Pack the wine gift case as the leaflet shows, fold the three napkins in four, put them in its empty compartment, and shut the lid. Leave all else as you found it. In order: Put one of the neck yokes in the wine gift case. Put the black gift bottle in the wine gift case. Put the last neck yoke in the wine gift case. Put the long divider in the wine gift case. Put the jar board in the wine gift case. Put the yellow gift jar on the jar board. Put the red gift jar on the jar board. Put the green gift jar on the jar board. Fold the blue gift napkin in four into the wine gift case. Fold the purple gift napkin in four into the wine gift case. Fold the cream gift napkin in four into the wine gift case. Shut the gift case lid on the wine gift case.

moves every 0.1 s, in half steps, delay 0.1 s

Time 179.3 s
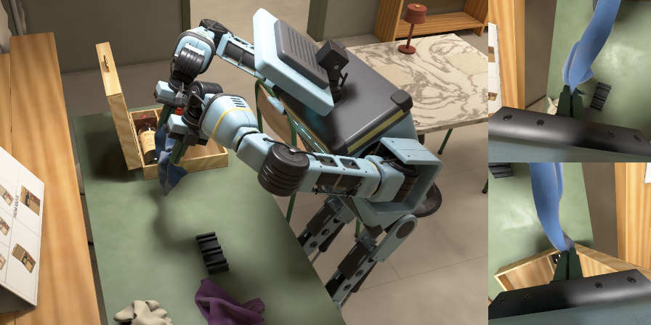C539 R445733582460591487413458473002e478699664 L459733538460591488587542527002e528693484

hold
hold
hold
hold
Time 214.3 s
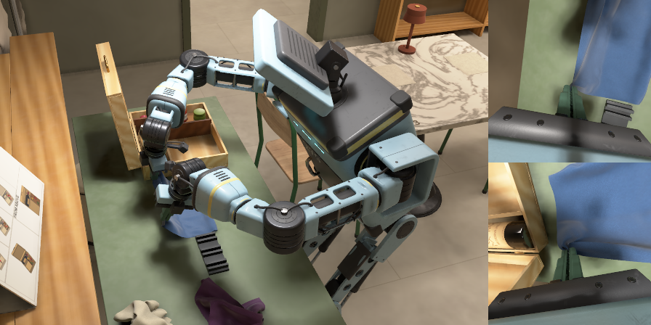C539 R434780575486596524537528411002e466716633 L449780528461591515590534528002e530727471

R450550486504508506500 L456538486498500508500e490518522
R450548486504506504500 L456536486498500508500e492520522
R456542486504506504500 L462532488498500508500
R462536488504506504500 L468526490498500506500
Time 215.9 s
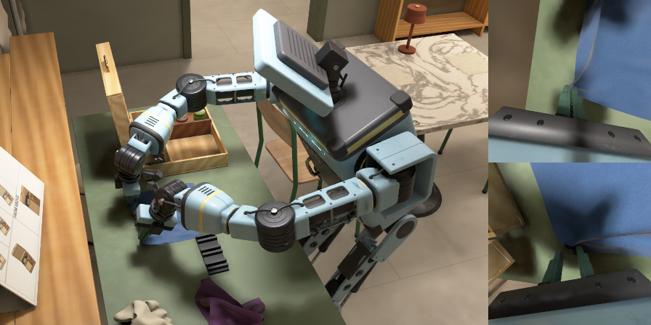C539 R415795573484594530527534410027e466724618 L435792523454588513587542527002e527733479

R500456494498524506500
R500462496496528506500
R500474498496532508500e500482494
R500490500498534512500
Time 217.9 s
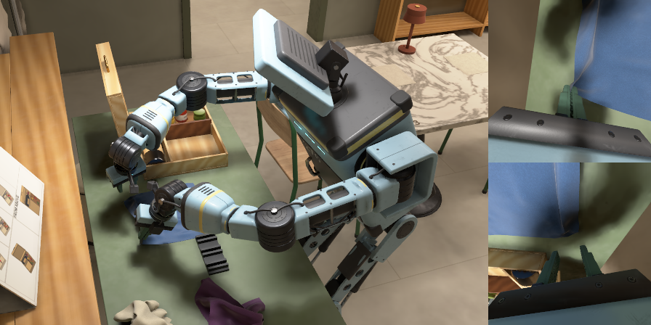C539 R415785573486591539415509448043e466722614 L435792523454588513587542527002e527733479

R500500502498530510500
R500500500498524508500
R500500500500518506500
R500500500500512504500
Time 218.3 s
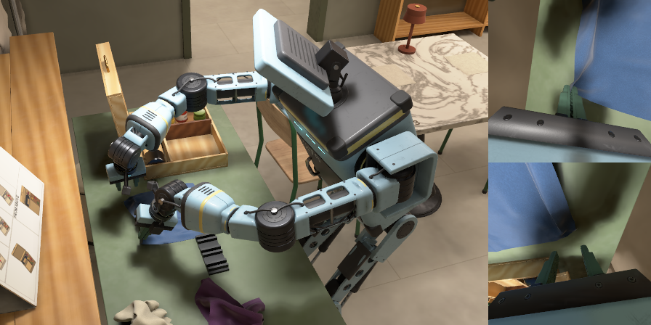C539 R415785573487591540406502466043e466722613 L435792523454588513587542527002e527733479

R500500500500506502500
hold
R500500500500500500500
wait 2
R500506496498500500500
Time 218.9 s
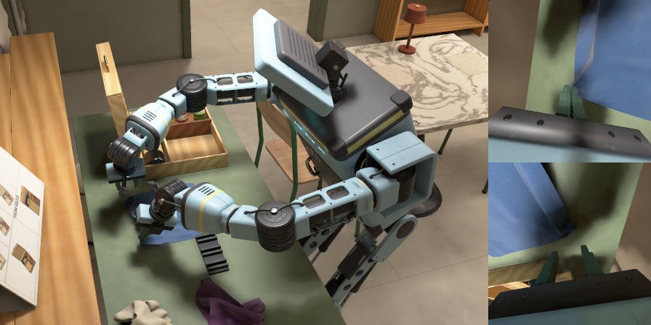C539 R415785573487591541405500470043e466723613 L435792524454588513587542527002e527733479

R498512492
R498518488498500500500
R498522486496500498500
R496526484496500498500
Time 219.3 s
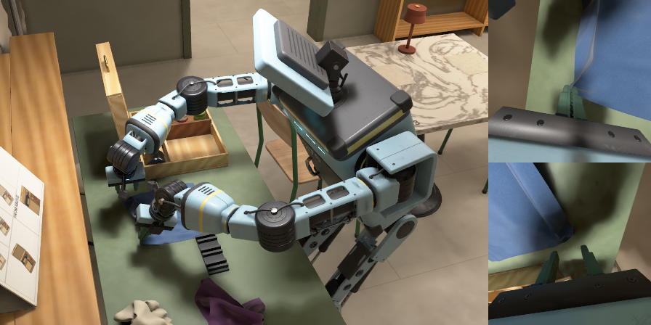C539 R415789571488592539405500470043e467725611 L435792523454588513587542527002e527733479

R496528484496500500500
R498528482496500500500
R496526484
R498524490498500500500
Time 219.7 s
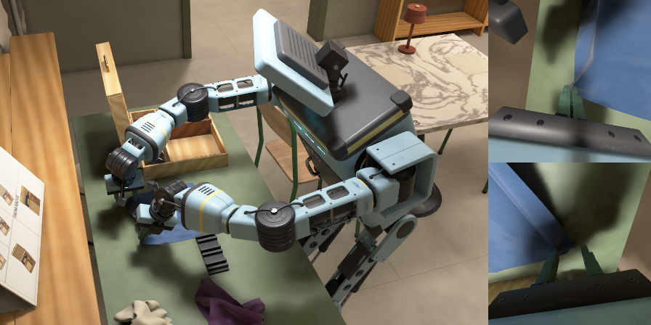C539 R414795567489592536405500470043e468729606 L435792524454588513587542527002e527733479

R500522496
R498516500e502502494
R500514500
hold
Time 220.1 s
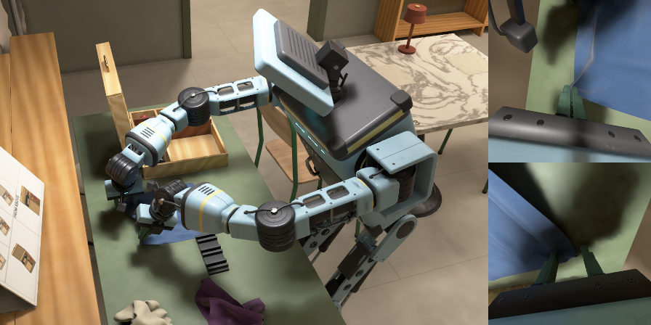C539 R414798567489593536405500470043e469730605 L435792523454588513587542527002e527733479

hold
hold
hold
R502506500500500500494
R502506500500500500487
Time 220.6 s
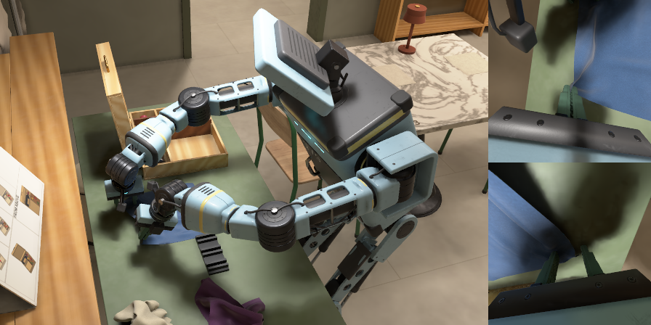C539 R414798567489593536405500470040e469730604 L435792524454588513587542527002e527733479

R502504500
L498500500
R500504500500500500491
R500504500500500500490
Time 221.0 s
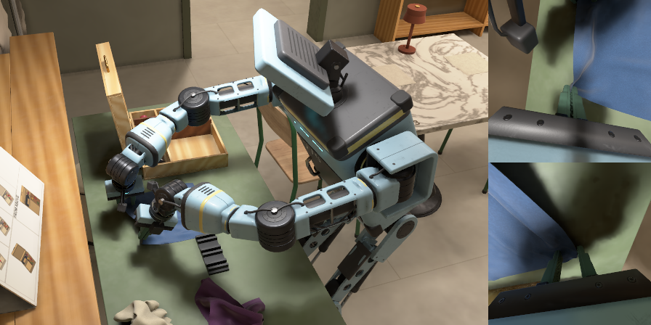C539 R414798567489593536405500470021e469730605 L435792524454588513587542527002e527733479

hold
R500504500498500500503
R500504500498500500495
R502504500500500500500
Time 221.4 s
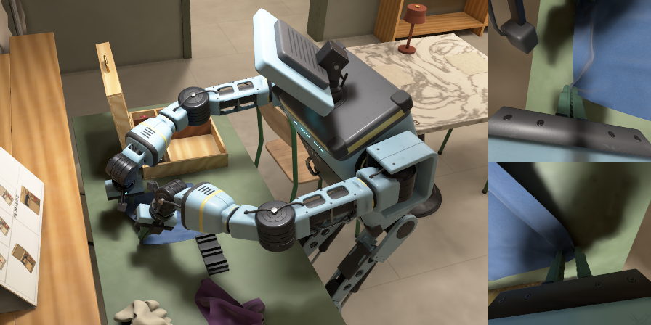C539 R414798567489593535405500470016e468730605 L434792524454588513587542527002e527733479

hold
hold
R500504500500500500493
R502504502500500500493
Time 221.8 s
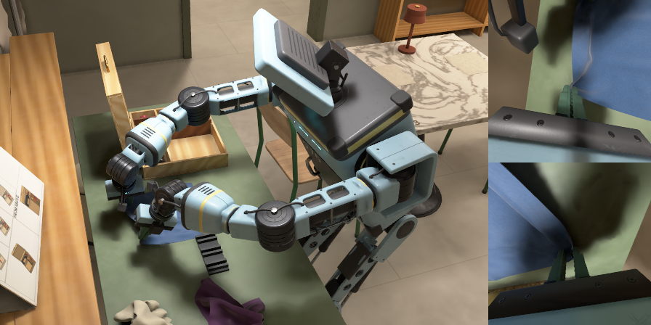C539 R415798567489593536404500470006e468730605 L435792524454588513587542527002e527733479

R502504502500500500495
hold
hold
hold
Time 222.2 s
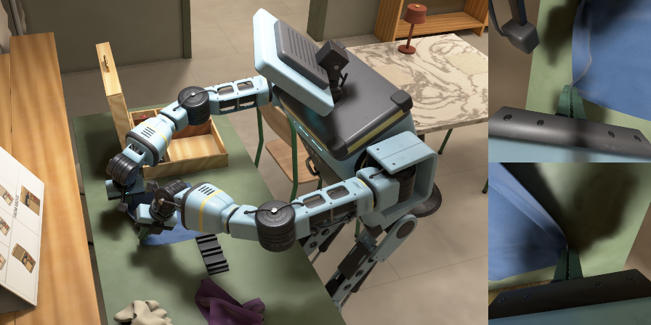C539 R415798567489593536404500470002e468730605 L434792524454588513587542527002e527733479

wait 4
R502498504500500502500 L500498500
R504488506498500504500 L500496502
R506476510496500508500 L502492502
R510468514496500510500 L506488504
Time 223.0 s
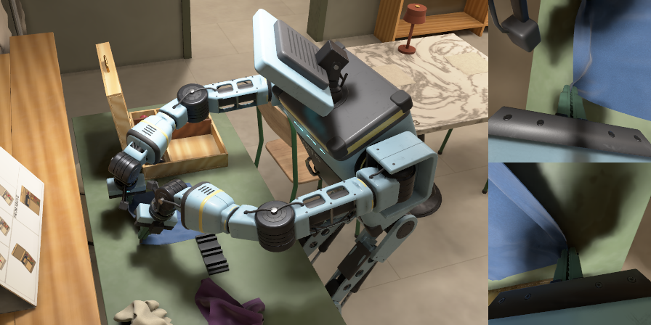C539 R415795568485593534405496470002e467728611 L435791524454588513587542527002e527733479

R514466518496500512500 L508484502
R518464518494500512500 L512480504
R522464520492500512500 L518478508
R528462522490500514500e499470570 L522474510
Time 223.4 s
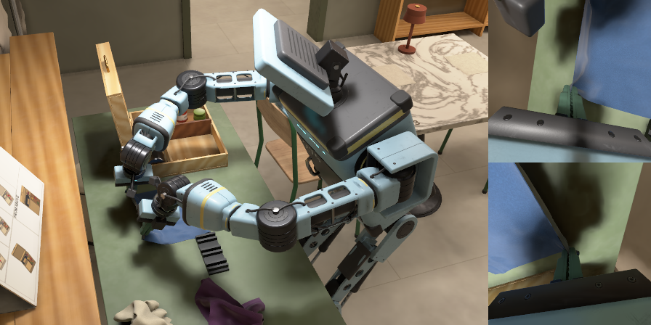C539 R419788572476592530406485470002e466722624 L437787525454588513587542527002e528730476

R530466522488498514500e501472566 L524472510
R528472520490498512500 L526474508
R522480518494500508500 L522482506
R516486514496500506500 L516486502
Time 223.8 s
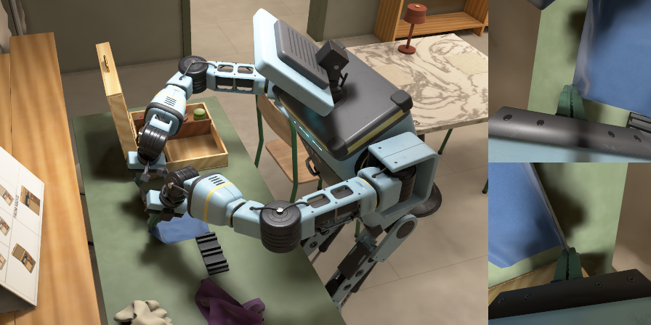C539 R426781576467592522408474471002e466718636 L443781527454588513587542527002e529727473

R508494510 L508492500
hold
L500502496
hold
R498500504 L502502496
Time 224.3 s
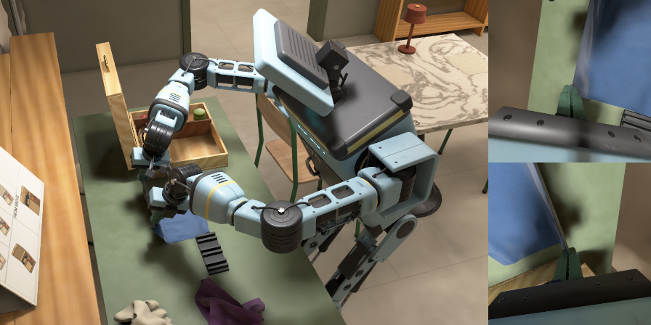C539 R427780577466592521408473471002e467717638 L444780528454588513587542527002e529727472

R506496506498502502500 L510498498
R516492510496500504500 L518492502
R528490516496500506500 L530488506e508484484
R538490520494500508500 L538488510
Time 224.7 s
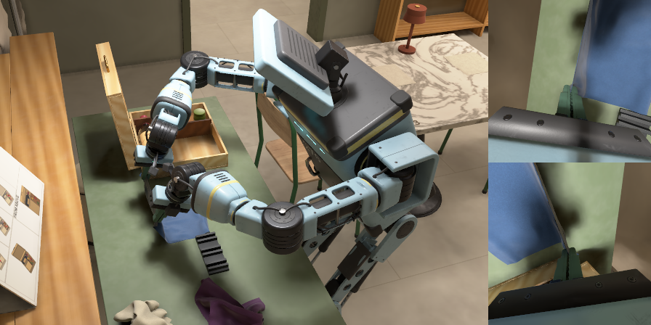C539 R431779578463591518409469472002e467716642 L448778529454588513587542527002e530725470

R540492520494498510500 L542492510
R540498520494498508500 L542498510498498500500
R540504520494500506500 L544504510
R542510522496500504500 L544510512
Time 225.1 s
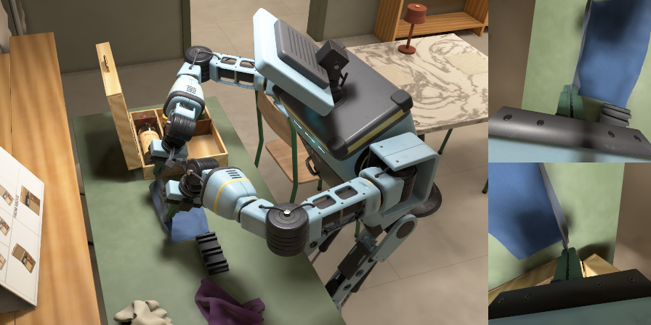C539 R440777581457590512412461472002e470717651 L457777533453587513586542527002e532724467

R542518520496500502500 L544518512
R542524520496500502500e508504524 L544522510
R538526518496498502500e508508522 L542526510e508508488
R536526518498500502500e508514518 L538528508e506506492
